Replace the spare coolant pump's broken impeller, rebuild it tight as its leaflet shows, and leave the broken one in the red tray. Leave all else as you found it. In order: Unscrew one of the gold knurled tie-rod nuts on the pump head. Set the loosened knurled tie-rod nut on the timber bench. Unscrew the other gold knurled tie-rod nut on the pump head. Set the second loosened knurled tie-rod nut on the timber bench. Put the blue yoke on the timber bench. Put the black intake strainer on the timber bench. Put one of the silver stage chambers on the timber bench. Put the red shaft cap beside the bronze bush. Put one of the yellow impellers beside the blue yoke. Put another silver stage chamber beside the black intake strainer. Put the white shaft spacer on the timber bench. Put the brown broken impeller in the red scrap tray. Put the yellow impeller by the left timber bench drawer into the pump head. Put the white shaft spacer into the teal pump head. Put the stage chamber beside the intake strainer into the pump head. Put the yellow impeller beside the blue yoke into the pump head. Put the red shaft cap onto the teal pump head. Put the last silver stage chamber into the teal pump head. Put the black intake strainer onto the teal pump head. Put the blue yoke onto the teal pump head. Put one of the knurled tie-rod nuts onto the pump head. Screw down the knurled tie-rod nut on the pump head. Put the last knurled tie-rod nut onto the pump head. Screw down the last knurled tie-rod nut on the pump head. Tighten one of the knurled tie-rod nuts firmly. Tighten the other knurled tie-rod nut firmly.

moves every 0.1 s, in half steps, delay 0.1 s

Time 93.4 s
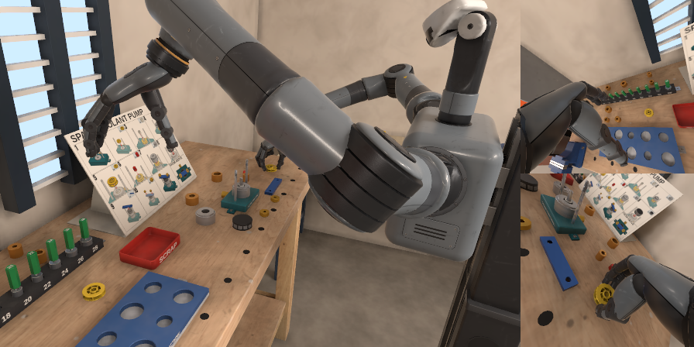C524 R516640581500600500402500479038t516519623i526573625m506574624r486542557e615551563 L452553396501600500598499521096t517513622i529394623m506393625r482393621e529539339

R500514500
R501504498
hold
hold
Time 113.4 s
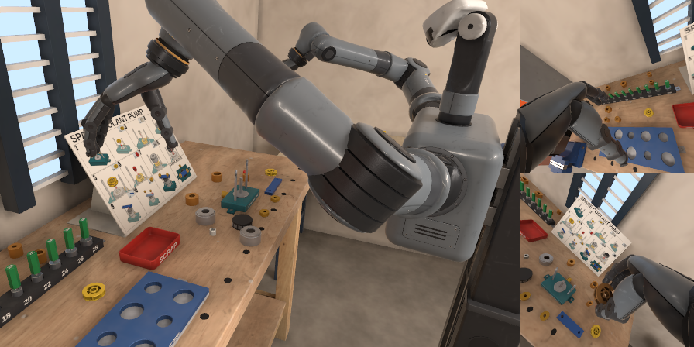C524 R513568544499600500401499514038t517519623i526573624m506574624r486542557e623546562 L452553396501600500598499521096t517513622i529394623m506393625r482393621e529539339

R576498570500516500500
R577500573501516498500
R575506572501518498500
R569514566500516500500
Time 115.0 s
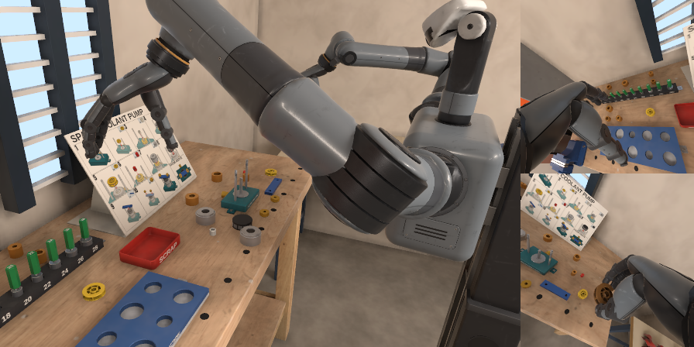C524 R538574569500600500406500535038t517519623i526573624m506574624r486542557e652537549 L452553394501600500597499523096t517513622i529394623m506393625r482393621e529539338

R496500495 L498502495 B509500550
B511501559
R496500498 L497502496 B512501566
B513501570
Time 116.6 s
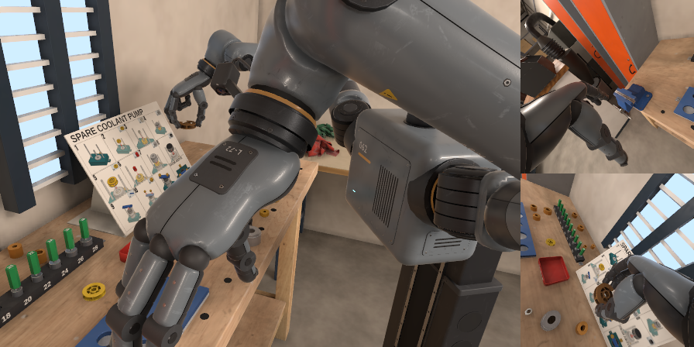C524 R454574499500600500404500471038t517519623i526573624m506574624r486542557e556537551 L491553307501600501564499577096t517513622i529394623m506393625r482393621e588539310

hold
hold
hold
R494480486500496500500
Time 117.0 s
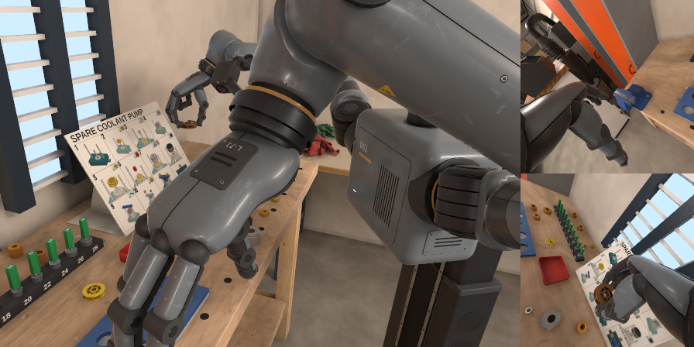C524 R454574500500600500404500471038t517519623i526573624m506574624r486542557e556537551 L491553307501600500564499577096t517513622i529394623m506393625r482393621e587539310

R490460468500490500500
R480466439500486500500
R469484413500482500500
R463496401500482500500
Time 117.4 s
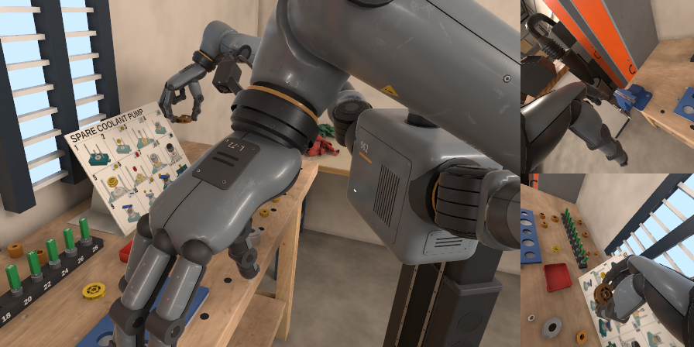C524 R451568490500600500407500464038t517519623i526573624m506574624r486542557e548540551 L492553307500600500564500577096t517513622i529394623m506393625r482393621e587539310

R462502398500482500500
R465512400500482500500
R469526406499482502500
R474550418499482502500e437526464
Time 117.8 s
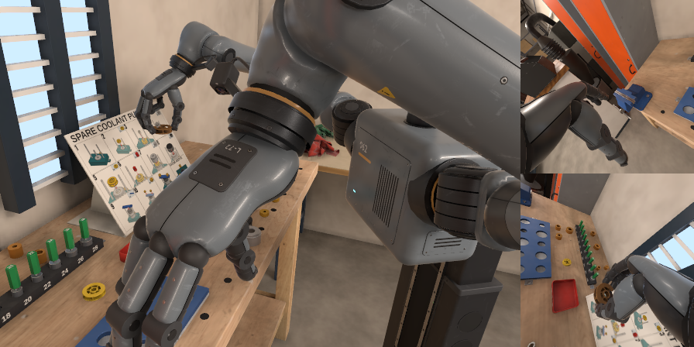C524 R444569471501600500412501453038t517519623i526573624m506574624r486542557e526547545 L491553307501600500564499577096t517513622i529394623m506393625r482393621e587539310

R478572431499480502500e457528475
R482588449499480502500e472532485
R488598464500482500500
R492604477500482500500
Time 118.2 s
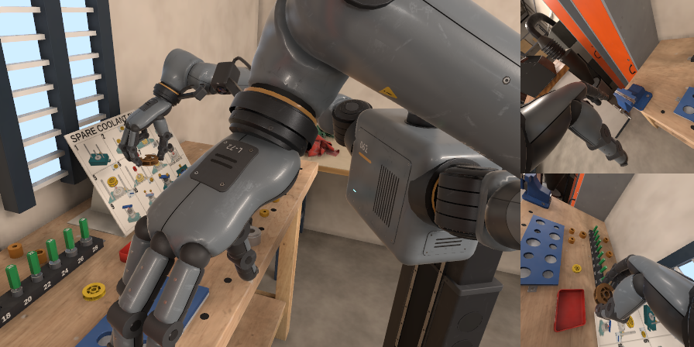C524 R439583455500600500420500440038t517519623i526573624m506574624r486542557e515554538 L491553307501600500564499577096t517513622i529394623m506393625r482393621e588539310

R494606486499482502500
R498608492499484502500
R500606496497486501500
R500606500e499534502
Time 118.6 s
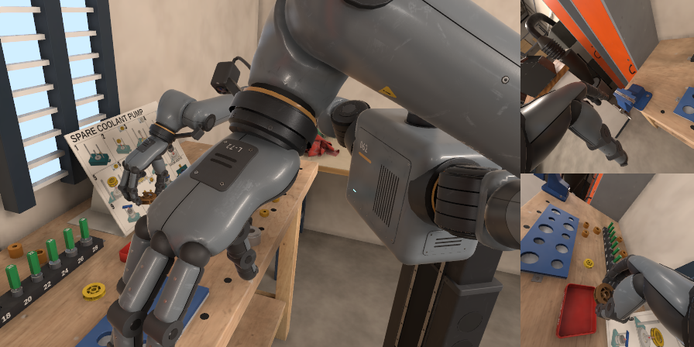C524 R437609451500600500429500429038t517519623i526573624m506574624r486542557e512563538 L491553307501600500564499577096t517513622i529394623m506393625r482393621e587539310

R500602500500498500500
R500584500
R500560500
R502530501
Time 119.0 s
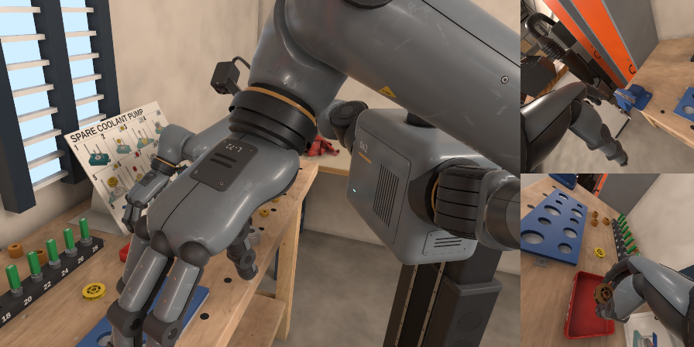C524 R437628451500600500431500428038t517519623i526573624m506574624r486542557e512570537 L491553307501600500564499577096t517513622i529394623m506393625r482393621e587539310

R502508501
hold
R500500500
R500502500
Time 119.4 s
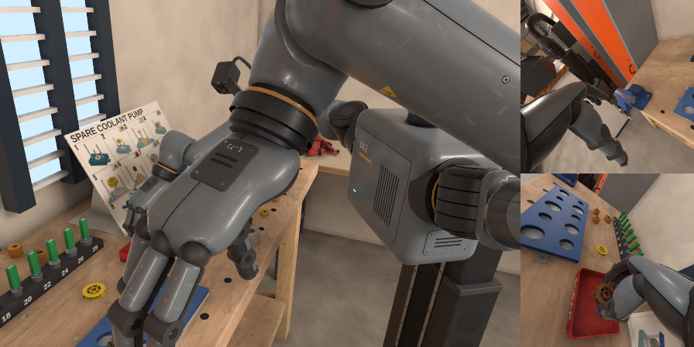C524 R438632451500600500431500428038t517519623i526573624m506574624r486542557e512572537 L492553307501600500564499577096t517513622i529394623m506393625r482393621e587539310

R498514499
R497528496
R497538496
R498538499
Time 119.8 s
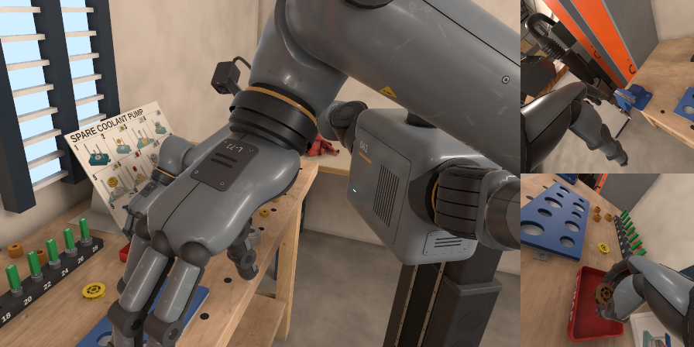C524 R437636451500600500431500428038t517519623i526573624m506574624r486542557e512574536 L492553307501600500564499577096t517513622i529394623m506393625r482393621e587539310

R500530500
R500520500
R502512501
hold
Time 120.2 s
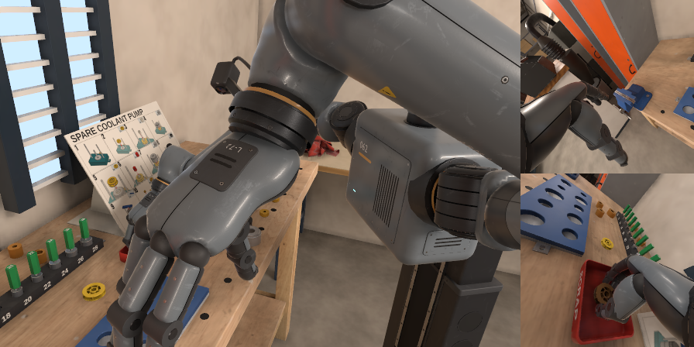C524 R437642451500600500431500428038t517519623i526573624m506574624r486542557e511577535 L491553307501600500564499577096t517513622i529394623m506393625r482393621e587539310

hold
hold
R500500500t501508499i500496500m500496500
Rt500500501i500499500m500499500
R500498500t500499500i500501500m500501500
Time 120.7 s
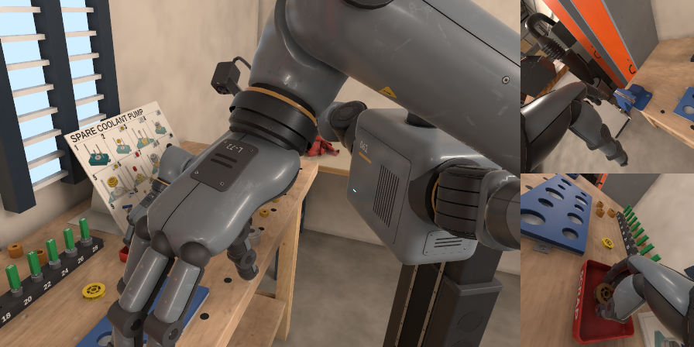C524 R437642451500600500431500428039t517519623i526574625m506574625r486542557e511577535 L491553307501600500564499577096t517513622i529394623m506393625r482393621e587539310

R500496500t500499500i500502500m500502500
R500482500t500499500i500502500m500502500
R500468500t500498500i500503500m500503500
R500464500t500495500i501506500m500506500r500499504
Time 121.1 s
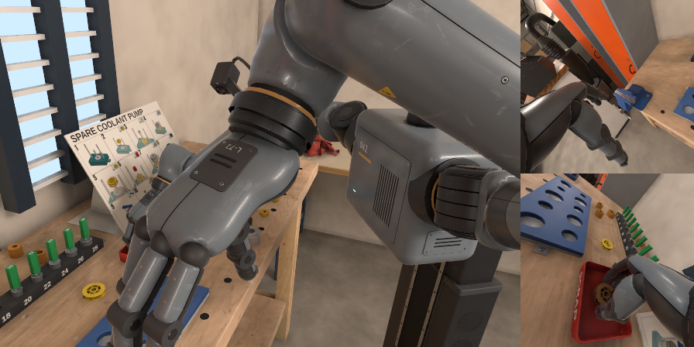C524 R437639451500600500431500428043t516516624i526576625m506576625r486542557e511577536 L491553307501600500564499577096t517513622i529394623m506393625r482393621e587539310

R500470500m500505500r500499505
R500482500r500499505
Rr500499505
Rr500499504
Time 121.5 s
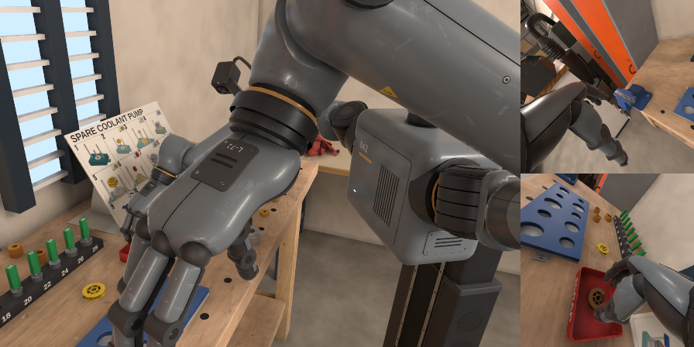C524 R437634451500600500431500428053t516512624i527581625m506582625r487541562e512574536 L492553307501600500564499577096t517513622i529394623m506393625r482393621e587539310

Rr500499503
Rr500500502
hold
R502500501
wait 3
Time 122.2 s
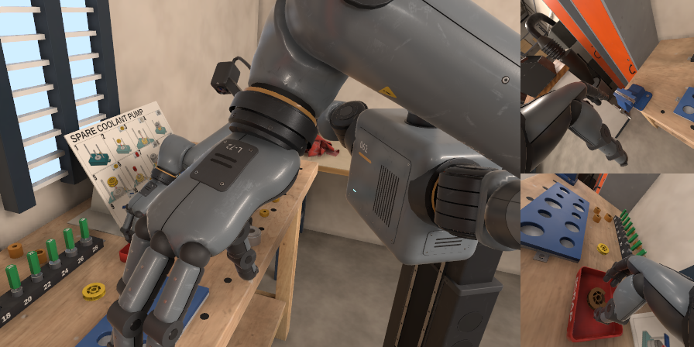C524 R437634451500600500431500428053t516512624i527582625m506582625r487540567e512574536 L491553307501600500564499577096t517513622i529394623m506393625r482393621e587539310

R502472501t501495500i501506500m500506500
R502442501t501494500e503468506
R500414500t500495500e502456505
R500400500i500502500
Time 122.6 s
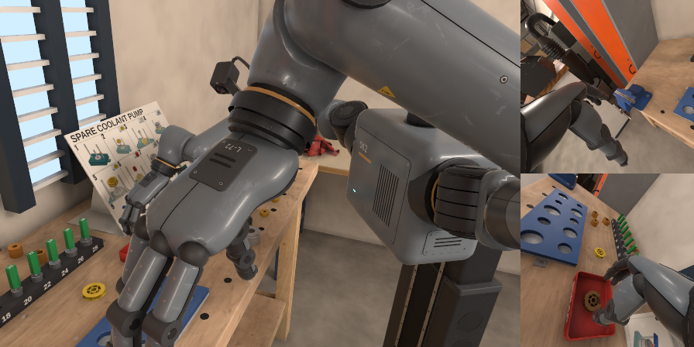C524 R437626451500600500431500428063t517507624i527587625m506587625r487540567e512571537 L491553307501600500564499577096t517513622i529394623m506393625r482393621e587539310

R501392498500498500500
R497394494
R489400478500496500500
R480410457500494500500
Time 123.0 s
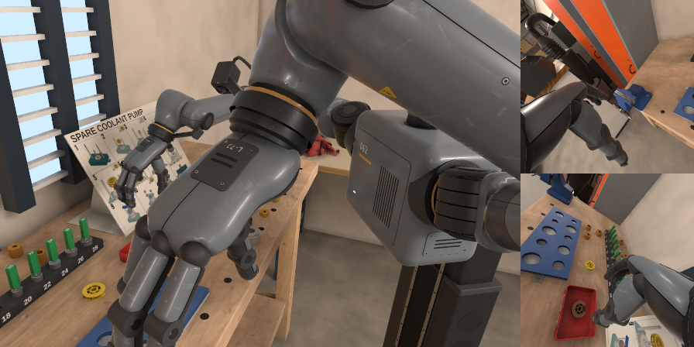C524 R437606450499600500431499427065t517506624i527588625m506588625r487540567e512562537 L492553307501600500564499577096t517513622i529394623m506393625r482393621e587539310

R468434433501494498500
R458460414501496498500e441492420
R453482405500496500500
R453496405499496502500
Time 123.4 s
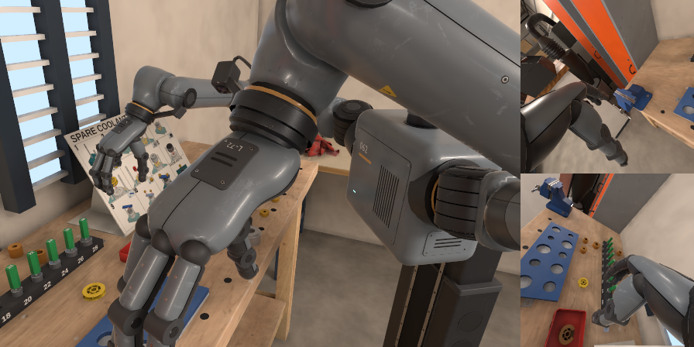C524 R429590435501600500435500424065t517506624i527588625m506588625r487540567e501560524 L491553307501600500564499577096t517513622i529394623m506393625r482393621e587539310

R455506406499496502500
R457512411499496502500
R467528435499496502500
R480538465
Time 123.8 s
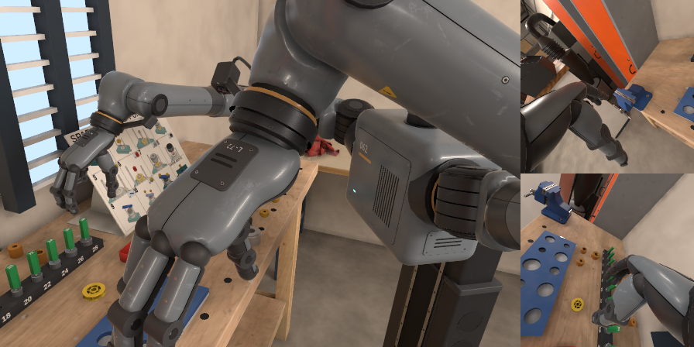C524 R421591417501600500437501422065t517506624i527588625m506588625r487540567e492561503 L492553307501600500564499577096t517513622i529394623m506393625r482393621e587539310

R490526488
R497510501 L500498504
R500502504499500502500 L500498504
hold
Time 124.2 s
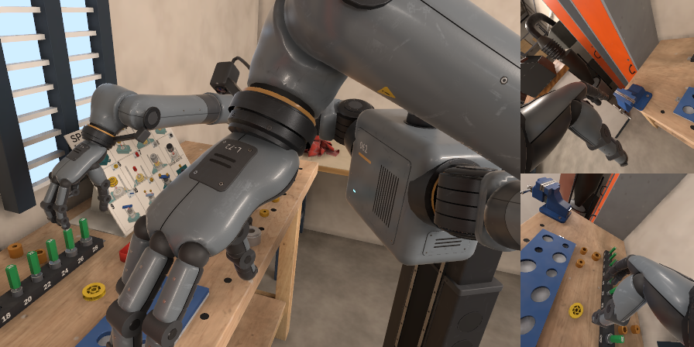C524 R418596412500600500438500422065t517506624i527588625m506588625r487540567e491563498 L491553307501600500564499577096t517513622i529394623m506393625r482393621e587539310

R499504497 L501500498
R497518496
R495538497502500501500
R494566499e502522501
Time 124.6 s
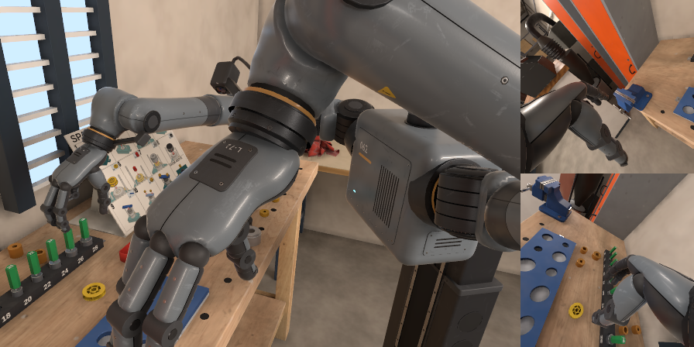C524 R418599412500600500438500422065t517506624i527588625m506588625r487540567e491564498 L491553307501600500564499577096t517513622i529394623m506393625r482393621e587539310

R496586500
R497596501
R500596500
R500596500
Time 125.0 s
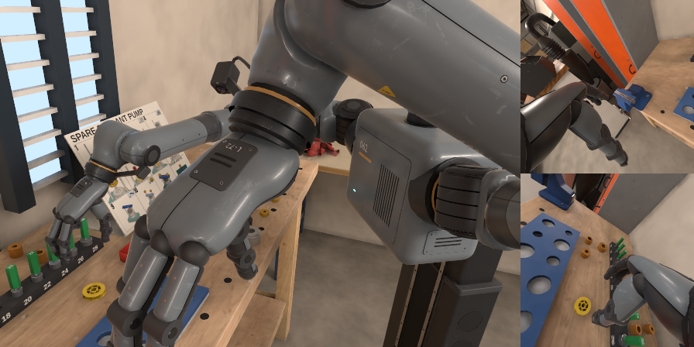C524 R417615412500600501438500422065t517506624i527588625m506588625r487540567e491571498 L491553307501600500564499577096t517513622i529394623m506393625r482393621e587539310

R500590500
R500572500e503526495
R500552500
R500526500
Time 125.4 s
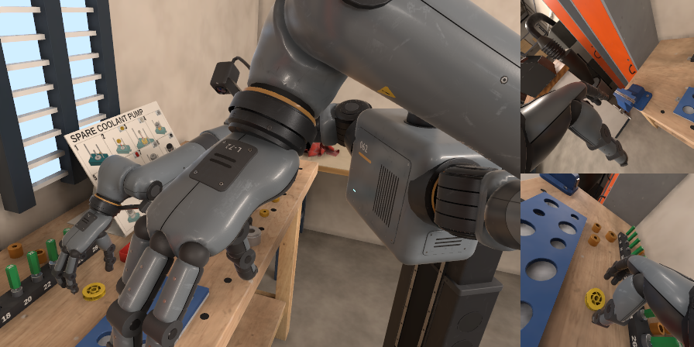C524 R417635412500600501438500422065t517506624i527588625m506588625r487540567e492579497 L491553307501600500564499577096t517513622i529394623m506393625r482393621e587539310

R502510501
R500500500
hold
R500502500t500503500i500497500m500497500
R503518499t500508500i499492500m500492500
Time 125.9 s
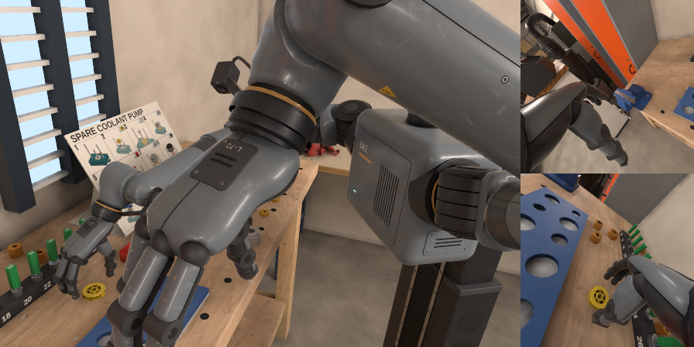C524 R417638412500600500438500422065t517506624i527588625m506588625r487540567e492581497 L491553307501600500564499577096t517513622i529394623m506393625r482393621e587539310

R505534498t500512500i499488500m500488500
R505528498t500511500i499488500m500488500
Rt500510500i499488500m500488500
Rt500510500i499495500m500495500
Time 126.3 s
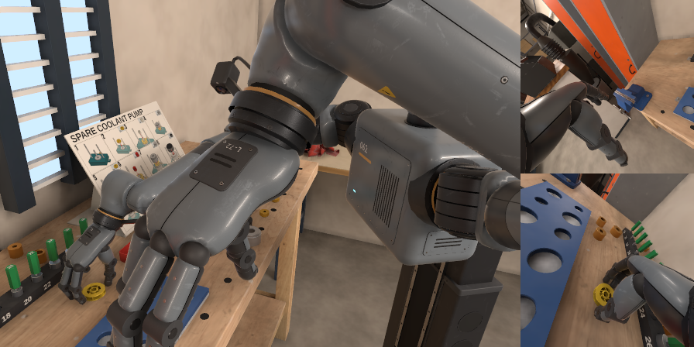C524 R417643411500600500438500422044t517516624i526576625m506576625r487540567e492583496 L491553307501600500564499577096t517513622i529394623m506393625r482393621e587539310

Rt501499500i500499500m500499500
Rt501505499i500497499m500497498r500500499
R499500502t501511498i499493499m500493498r500500497
R499478502t501516497i499492498m500492497
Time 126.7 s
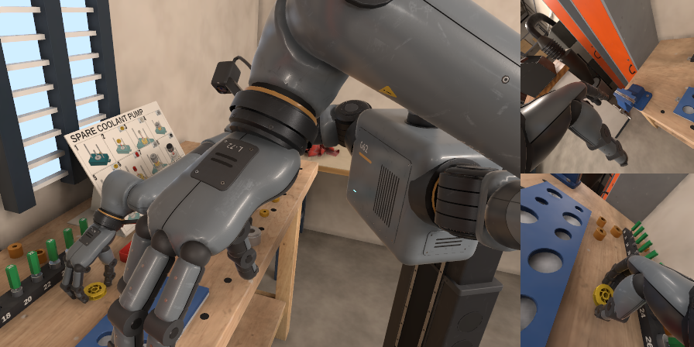C524 R418643411499600500438500422040t516516624i526572625m506573625r487540566e492583496 L491553307501600500564499577096t517513622i529394623m506393625r482393621e587539310

R500452500m500493498r500500497
R500420500498502499500t501517497i499491498m500491498r500500497
R502398501498504499500r500500497
R503388504500508500500r500500497e495448513
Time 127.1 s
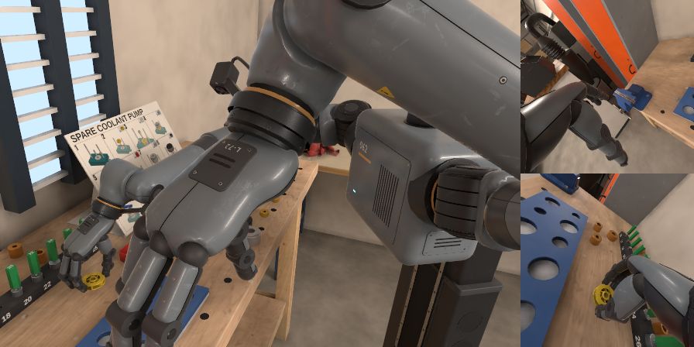C524 R417633411500600500437500422038t516517624i526571624m506572624r487540562e492579498 L491553307501600500564499577096t517513622i529394623m506393625r482393621e587539310

R505388507500512500500e497446514
R505390512500514500500r500501497e500446516
R507392517500514500500
R512394524501514498500
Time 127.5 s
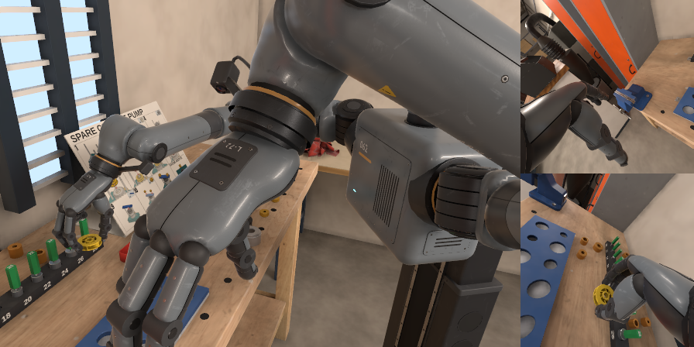C524 R418609413499600499431499427038t516517624i526571625m506572625r487541559e491568501 L491553307501600500564499577096t517513622i529394623m506393625r482393621e587539310

R514394533501514498500r500501499
R518400543500512500500
R521406554500512500500
R526416566501514498500
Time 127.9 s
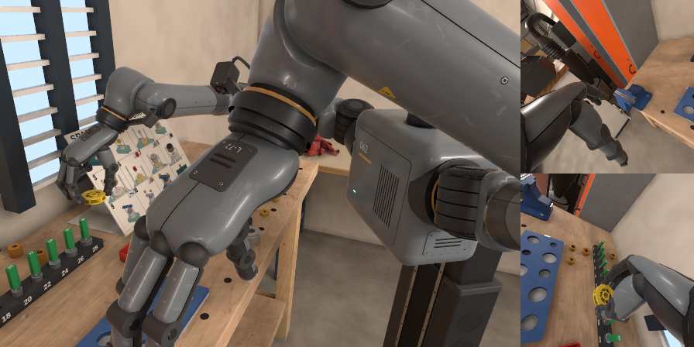C524 R420589418499600500425499434038t516517624i526571625m506572625r487542557e493559507 L491553307501600500564499577096t517513622i529394623m506393625r482393621e587539310

R530428575501514498500e531462557
R536442585500514500500e536470565
R538454595501514498500e545480572
R539472600501512498500e552486573
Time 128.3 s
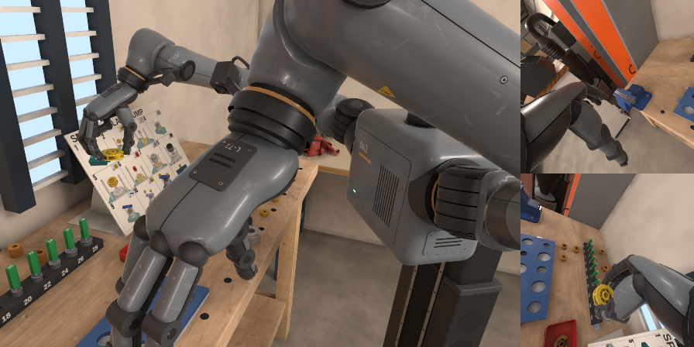C524 R426572433499600499418499442038t516517624i526571625m506572625r487542557e499552519 L491553307501600500564499577096t517513622i529394623m506393625r482393621e587539310

R538484602501512498500e563488577
R540494603501514498500
R540498603501514498500
R540502603501514498500
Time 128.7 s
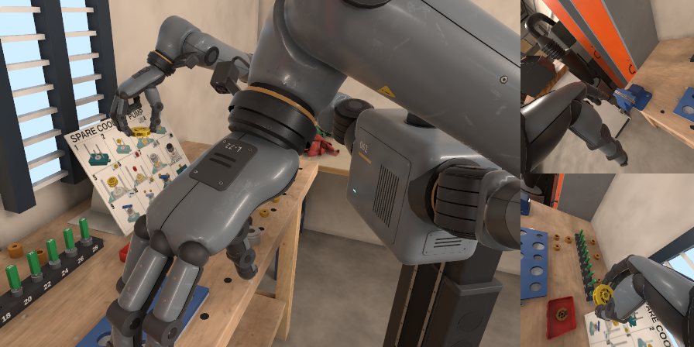C524 R436566457499600500412499452038t516517624i526571625m506572625r487542557e513549535 L491553307501600500564499577096t517513622i529394623m506393625r482393621e587539310

R540502603501512498500
R542502604501512498500
R540502603501514498500
R539510600501514498500
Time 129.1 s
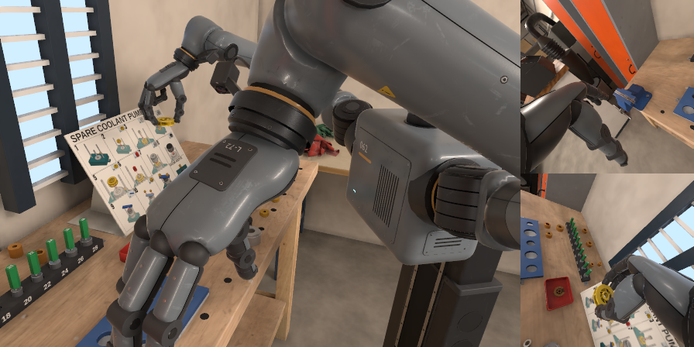C524 R444566477499600500408499460038t516517624i526571625m506572625r487542557e533544548 L491553307501600500564499577096t517513622i529394623m506393625r482393621e587539310

R537518592500514500500
R523534562500510500500
R512544529501506498500
R502534508
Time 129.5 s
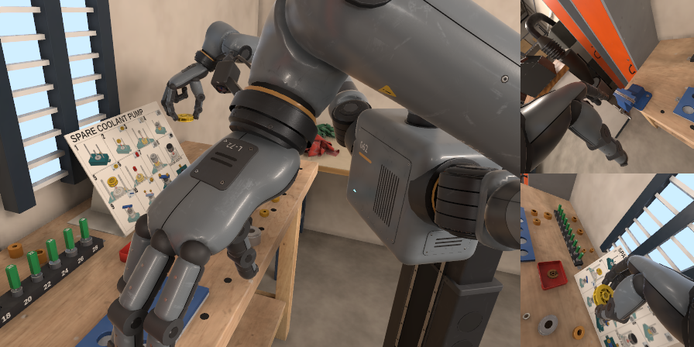C524 R452569498499600500405499470038t516517624i526571625m506572625r487542557e553538551 L491553307501600500564499577096t517513622i529394623m506393625r482393621e587539310

hold
hold
hold
hold
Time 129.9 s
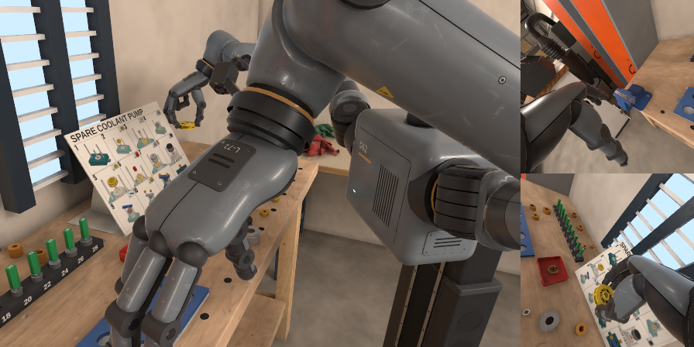C524 R453574500500600500404500471038t516517624i526571625m506572625r487542557e555537551 L491553307501600500564499577096t517513622i529394623m506393625r482393621e587539310

hold
B499500497
B498500488
B496500475
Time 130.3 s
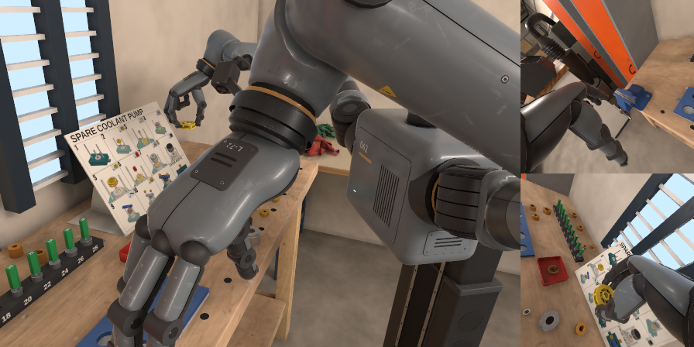C524 R453574500500600500404500471038t516517624i526571625m506572625r487542557e555537551 L491553307501600500564499577096t517513622i529394623m506393625r482393621e587539310

R503498504 L501498503 B493500461
B491500450
R503500506 L502498505 B489501440
L500498504 B487501433
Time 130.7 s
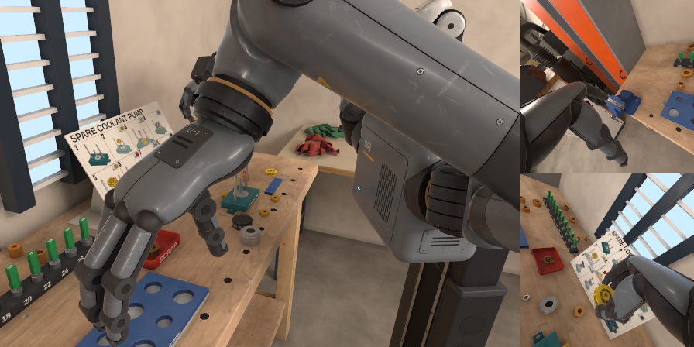C524 R463574514500600501402500481038t516517624i526571625m506572625r487542557e570537555 L481553319501600500572499570096t517513622i529394623m506393625r482393621e577539312

B486501428
B486501425
R502498501 B485501423
L500500500 B485501423
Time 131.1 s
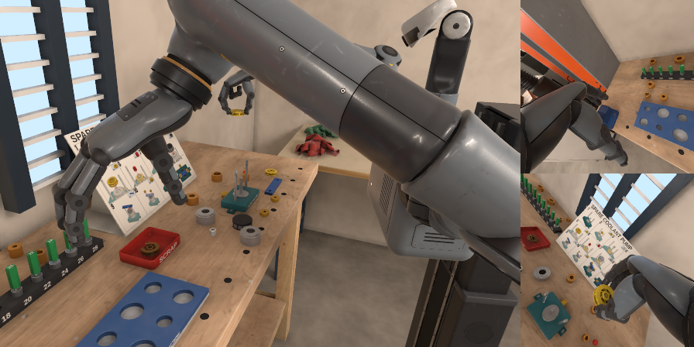C524 R485574538500600500400500499038t516517624i526571625m506572625r487542557e602537558 L467553343501600500583499555096t517513622i529394623m506393625r482393621e557539319

B486501426
B487501432
R499500497 B489501440
B491501449
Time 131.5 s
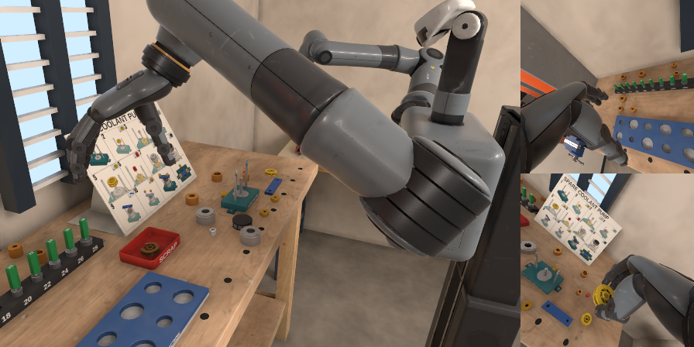C524 R521574563500600500403500524038t516517624i526571625m506572625r487542557e635537554 L455553379501600500594499533096t517513622i529394623m506393625r482393621e538539331

L499502497 B492501460
R496500498 L499502497 B494500472
L500500496 B497500485
R496500498 L498500495
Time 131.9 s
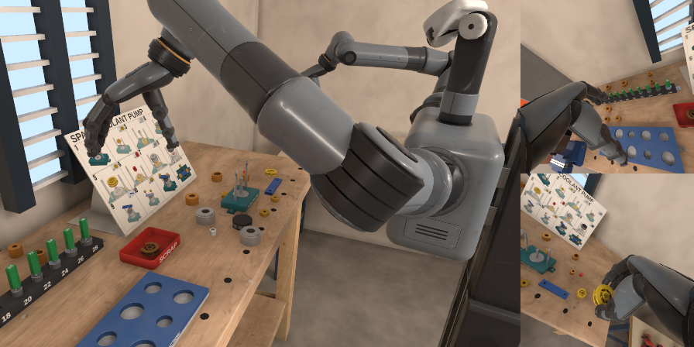C524 R540574571500600500407500536038t516517624i526571625m506572625r487542557e653537548 L452553396501600500598499521096t517513622i529394623m506393625r482393621e529539340

R495500497
hold
hold
hold
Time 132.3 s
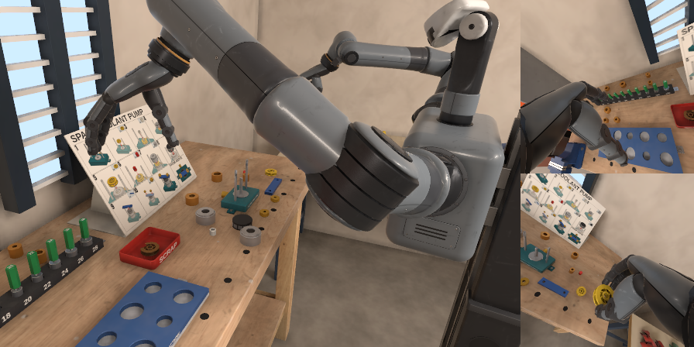C524 R542574572500600500407500537038t516517624i526571625m506572625r487542557e654537548 L452553398501600500598499520096t517513622i529394623m506393625r482393621e528539340

R492478489500496500500
R475460475498490499500
R449466452498486499500
R429486433500484500500
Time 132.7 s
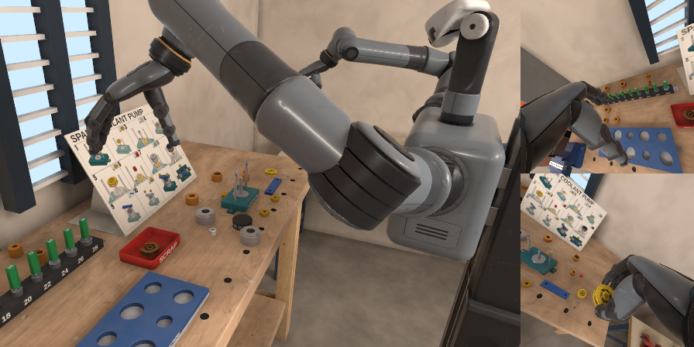C524 R540570569500600500406500534038t516517624i526571625m506572625r487542557e651538551 L452553398501600500598499520096t517513622i529394623m506393625r482393621e528539340

R420496425500482500500
R419498423500482500500
R422500422500482500500
R422502422499482502500e405524520
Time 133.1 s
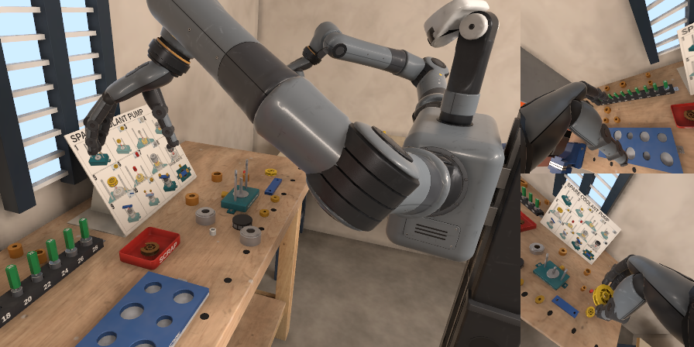C524 R523568554501600500402501522038t516517624i526571625m506572625r487542557e634546560 L452553398501600500598499520096t517513622i529394623m506393625r482393621e528539340

R423514424499482502500
R424526425501482503500
R430546431501482503500
R439564440500484500500
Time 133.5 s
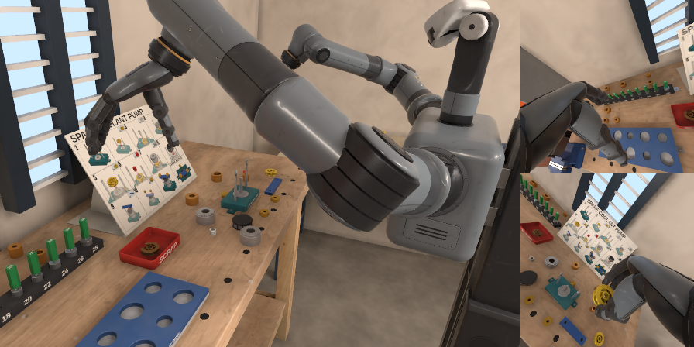C524 R506571538500600500400500508038t516517624i526571625m506572625r487542557e613551563 L452553398501600500598499520096t517513622i529394623m506393625r482393621e528539340

R450582453500484500500
R462594461499482502500
R472602471499482502500e482540499
R482608483499482502500e491540500
